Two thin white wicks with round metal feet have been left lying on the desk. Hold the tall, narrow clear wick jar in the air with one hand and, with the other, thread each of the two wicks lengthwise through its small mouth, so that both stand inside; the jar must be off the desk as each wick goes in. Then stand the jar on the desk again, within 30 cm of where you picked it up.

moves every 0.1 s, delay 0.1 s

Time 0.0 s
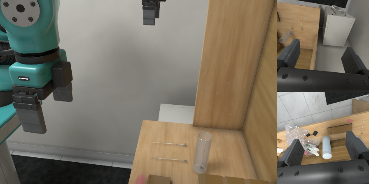C529 R459563346500600500521500598094 L512549470500600500520500598094

hold
R504503502500499499500
R509507504501497496500
R518513508502495492500 L500503498
R527520513503492489478 L500507496
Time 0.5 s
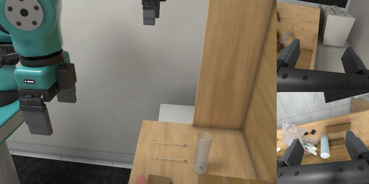C529 R462565348504600501518498598094 L512550470500600500520500598094

R533525516504490487500 L500514492
R535526517504490485500 L500520487
R536527517504489484500 L500526484500499500500
R536526518504489484500 L499528483
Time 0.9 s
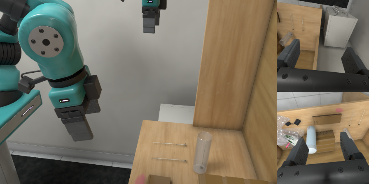C529 R476576354524597508502491600072 L512557466500600500520500598094

R536525517504489484500 L499529482
R536526518504489484500 L500530481
R536527518504489484500 L500529482500499500500
R536526517504489484500 L500529482
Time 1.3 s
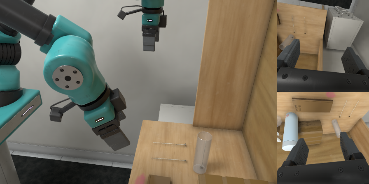C529 R492587362543588519483487598072 L511570458500600500519500598094

R535525516504490485500 L500528483
R531523516504491486500 L499526484
R530522515504491487500 L499524485
R529520514503491487500 L499524485499499500500
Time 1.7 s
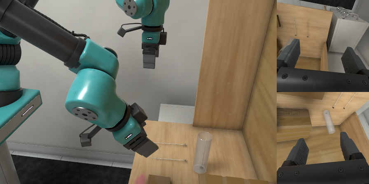C529 R506598369557576531466487593072 L511581451500600500519500598094

R530521515503490487500 L500525485
R530521516504490487500 L500525485
R532524516504490486500 L500527483
R534524518504489485500 L499529482500499500500
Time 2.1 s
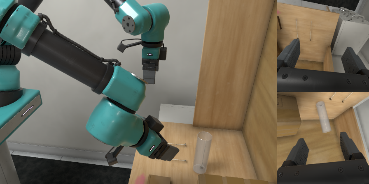C529 R520607376565563543451491587072 L511592444500600500518500598094

R534524517505489485500 L500529482
R533524517505490486500 L500528483
R529521514503493489500 L499525486
R523517512502495492500 L499520489
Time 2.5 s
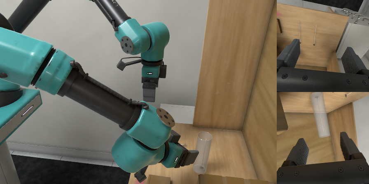C529 R534617383568547556438498578072 L511605436500600500517500599094

R515512508 L499513492
R508506504501499498500 L500506495
hold
hold
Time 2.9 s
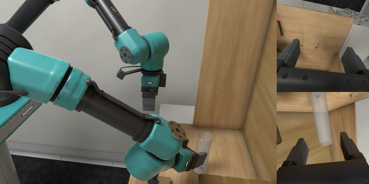C529 R540622386569542559435500576072 L511610433500600500517500599094

hold
R505503504
R510506509
R516509515500500501500
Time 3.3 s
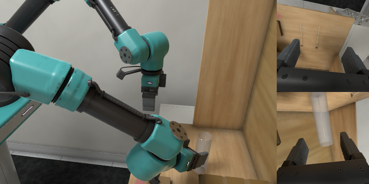C529 R541623387569542559435500576072 L511610433500600500517500599094

R520510518
R521512519
R519511517500500500484
R514507513
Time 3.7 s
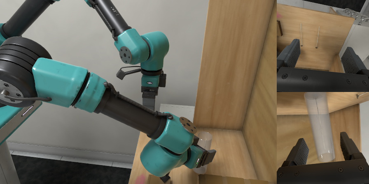C529 R550627395568543559435500576072 L511610433500600500517500599094

R508504507
R504502503
hold
hold
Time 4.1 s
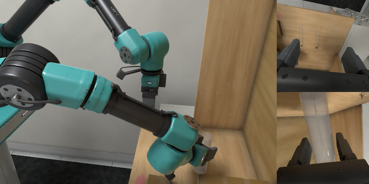C529 R553629398568543559435500576056 L511610433500600500517500599094

R500500500500500500460
R500500500500500500460
R500500500500500500460
R500500500500500500460
R500500500500500500490
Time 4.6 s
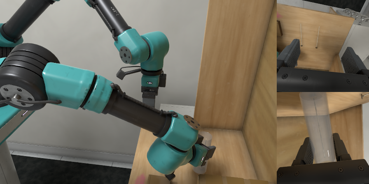C529 R553629398568543559435500576043 L511610433500600500517500599094

R500500500500500500490
R500500500500500500490
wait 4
R500498500 L500506495500499500500
R500495500 L500513488
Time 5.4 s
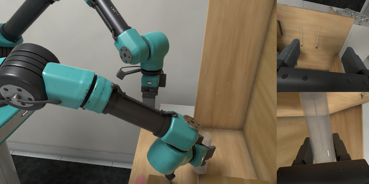C529 R553629398568543559435500576043 L511610433500600500517500599094

R500492499 L500523479
R498489499 L499531472500500499460
R492488496 L499537467500499499460
R485488493499499499500 L499538466500499500460
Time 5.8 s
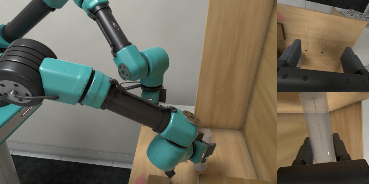C529 R552625397568543559435500576043 L510621423500600500516500599084

R479488489498496496500 L499540469500500500460
R475488489497493493500 L499538474500500499463
R473490488497490490500 L499535482
R473491488496487489500 L499531490500499500500
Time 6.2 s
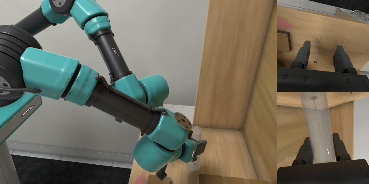C529 R543620393568540562430508571043 L510638411500600501515499599048

R474492488495486488500 L500526496
R474493489495487488500 L500518499
R473493489495487487500 L500511500
R474493489495487488500 L500506500
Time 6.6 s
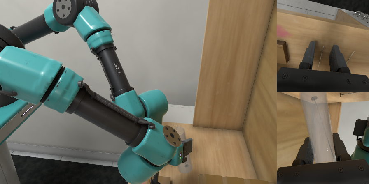C529 R531617388561533572421526555043 L510648409500600501514499599034

R476494489495487489500
R478495490496489490500
R484496493497492492500
R490498496498495495500
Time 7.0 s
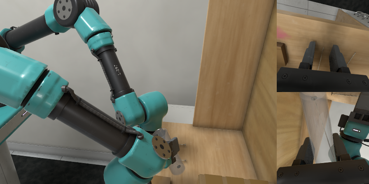C529 R521614384553529579418543539043 L510649409500600500514500599034

R495499499499497498500
hold
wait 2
L500501500
L500504500
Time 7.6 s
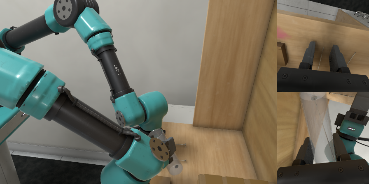C529 R519614383551529581418545536043 L510649409500600500514500599034

L501506500
L501506501
L501505501499500500488
L501505501
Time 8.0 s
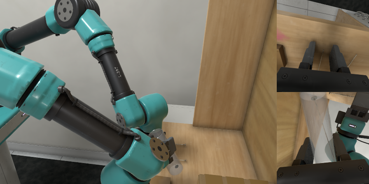C529 R519614383551529581418545536043 L510651409500600500514499599034

L501506501
L500500499
L500500499
hold
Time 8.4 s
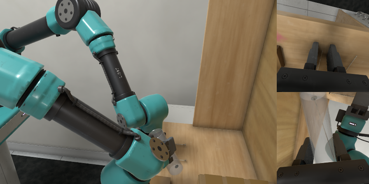C529 R519614383551529581418545536043 L510652410500600500514500599022

hold
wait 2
L500500500500500500478
hold
hold
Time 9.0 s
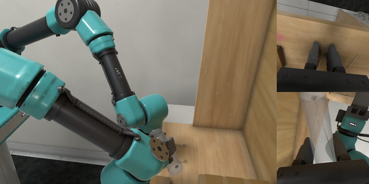C529 R519614383551529581418545536043 L510652409500600500514500599017

hold
hold
hold
L500495500
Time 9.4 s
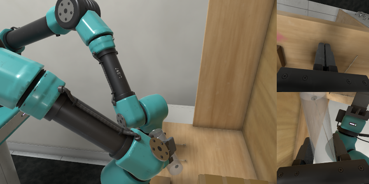C529 R519614383551529581418545536043 L510652409500600500514500599001

L500488500
L498479498498499503500
L495473496497498506500
L493468494496496509500
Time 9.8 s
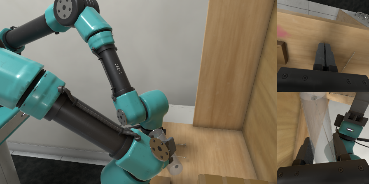C529 R519614383551529581418545536043 L510647409498600498513502599001

L491464492494495513500
L489463490492495515500
L489462489492495515500
L489461489492495515500
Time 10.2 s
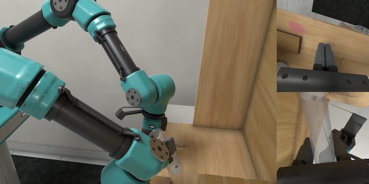C529 R519614383551529581418545536043 L506632406482598489506512599001

L489461490492495516500
L489459490492494516500
L490459490492494516500
R499500501 L491459489492494516500
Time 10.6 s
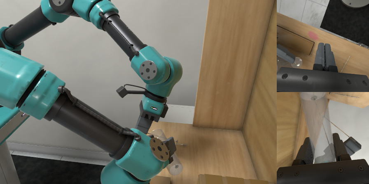C529 R519614383551529581418545536043 L501614401462589476494524597001

R498501501 L491458489492495516500
R497502503 L491457490492495516500
R495503504 L492457490492494516500
R493503506 L493459490492494516500
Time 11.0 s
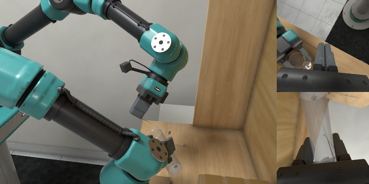C529 R518614384551529581418545536043 L497596396446575463480532593001

R493503505500499500500 L494463490492494516500
R495503505 L495470490492494515500
R496503504 L495477490492495515500
L495485491492495516500
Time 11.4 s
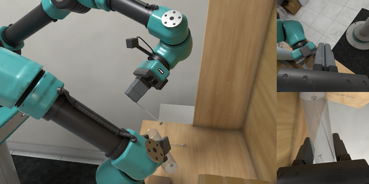C529 R515615386551529581418545535043 L494580392435556449464536586001

R499500500 L497491491492495515500
L498494493493495513500
L498496494495496511500
L498498496496497508500
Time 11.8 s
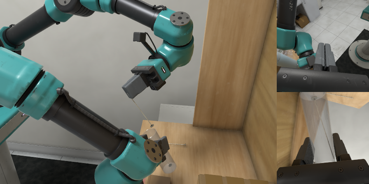C529 R515616387551529581418545535043 L492575388429536439451536579001

L499499497497498504500
L500499499499499502500
hold
hold
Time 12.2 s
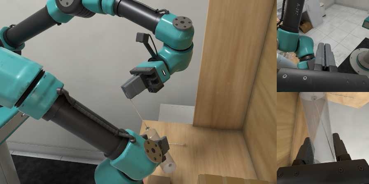C529 R515616387551529581418545535043 L492574387428528436445535576001

L501503500
L502507499
L505513498
L507518498500501499500
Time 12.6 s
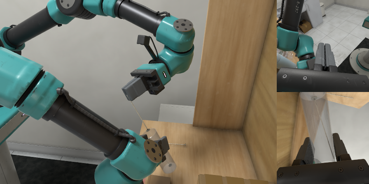C529 R515616387551529581418545535043 L493576387428527436445535576001

L511523498
L513525497
L514527497
L514527498
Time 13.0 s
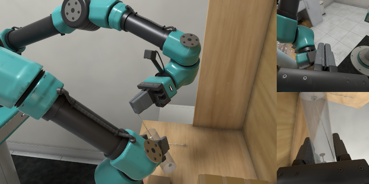C529 R515616387551529581418545535043 L498586386428528437446535577001

L513526498
L512524498
L509519498
L506513499500499500512
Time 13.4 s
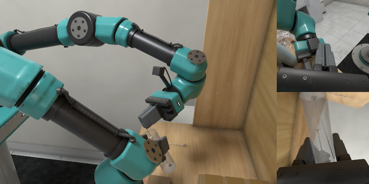C529 R515616387551529581418545535043 L503597385428528437446535577001

L503506500
hold
hold
hold
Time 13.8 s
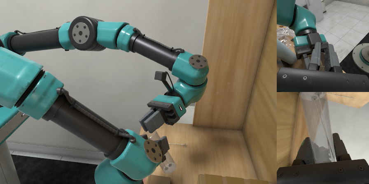C529 R515616387551529581418545535043 L504599385428528436446535576013

hold
L501499501
L503497503
L504496506501501498500
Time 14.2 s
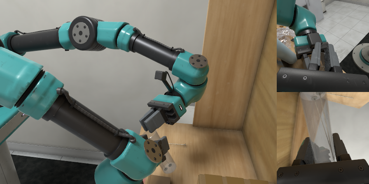C529 R515616387551529581418545535043 L505599385428528436446535576013

L505497509503503495500
L506500511505504490500
L506505512507505486500
L505511514508506485500
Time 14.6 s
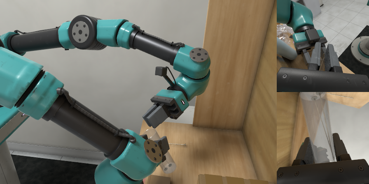C529 R515616387551529581418545535043 L507599389429539441453536581013

L503517516508506484521
L501524519509506484500
L499529521509506484500
L500532522509506483500
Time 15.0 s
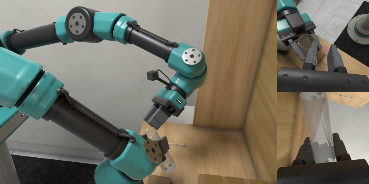C529 R515616387551529581418545535043 L508607397436562453469535588030

L500530523509506483500
L500531523509507484500
L502529523509506484500
L503529523509506483500
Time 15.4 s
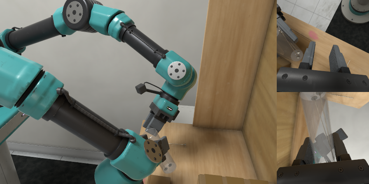C529 R515616387551529581418545535043 L508621407450580468486529595034

L503528523509506483500
L503528524509506483500
L504526523508506484500
L504525523509506484500
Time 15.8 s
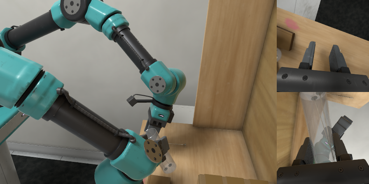C529 R515616387551529581418545535043 L510633417470594483501518598034

L505525523509506484500
L505523521508505485500
L504521518507504486500
L502517513505503490500
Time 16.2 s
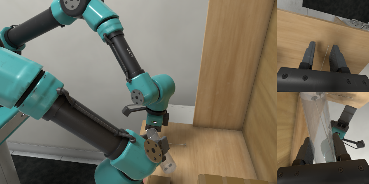C529 R515616387551529581418545535043 L512644427491600496512505599034

L502514508503502494500
L501510504
L500506502
L500503501500500499500
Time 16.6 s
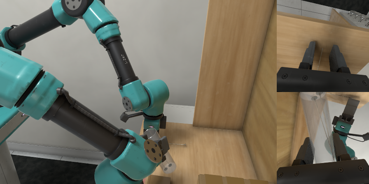C529 R515616387551529581418545535043 L512649429499600500515500599034

hold
hold
hold
L500501499
L500504499
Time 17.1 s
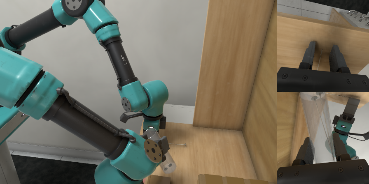C529 R515616387551529581418545535043 L513650430500600500515500599034

L501506499500500500488
L501506499
L500506499
L500506500
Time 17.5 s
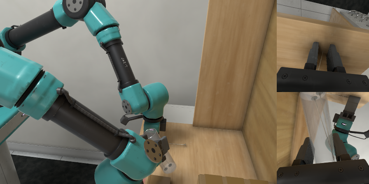C529 R515616387551529581418545535043 L513652429500600500515500599022

L500500500500500500478
hold
hold
hold
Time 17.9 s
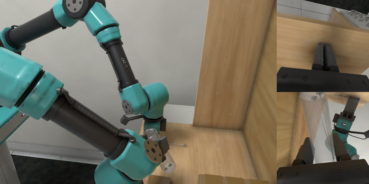C529 R515616387551529581418545535043 L513652429500600500515500599001

hold
hold
L500495500
L499488499
L497479496498499503500
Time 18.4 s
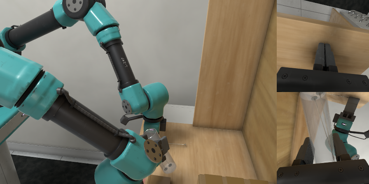C529 R515616387551529581418545535043 L513651429500600500515500599001

L495472493497498506500
L493466488495496510500
L490464484494495513500
L488462482493495514500
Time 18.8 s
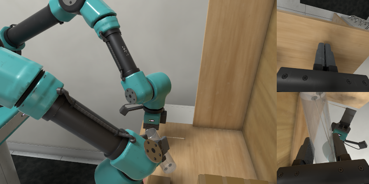C529 R515616387551529581418545535043 L511640426491600496511505599001

L487462480492495515500
L487461480492494516500
L488460480492494516500
L488459480492495516500
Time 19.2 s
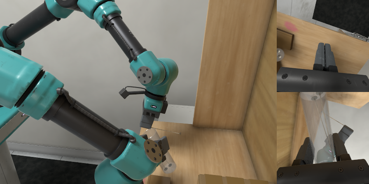C529 R515616387551529581418545535043 L505623418471594483501518598001

L488459481492495515500
L489458480492494515500
L490457480492494516500
L490458480492495516500
